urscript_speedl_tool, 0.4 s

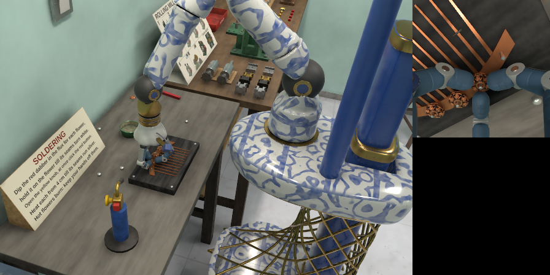R -112 794 895, 1 100 0, -99 1 -10, 16, tips 0 -17 133, 14 7 132, -13 7 132. Base. Camera 821, 4 61 79, 100 -6 0

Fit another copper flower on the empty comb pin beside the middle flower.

speedl(in_tool([0.000, 0.000, 0.002, 0.00, 0.00, 0.00]), a=5)
rq_move(210)
set_thumb([0.000, -0.014, 0.000])
set_index([0.013, 0.008, 0.000])
set_middle([-0.013, 0.008, 0.000])
set_base([0.000, 0.000, 0.000])
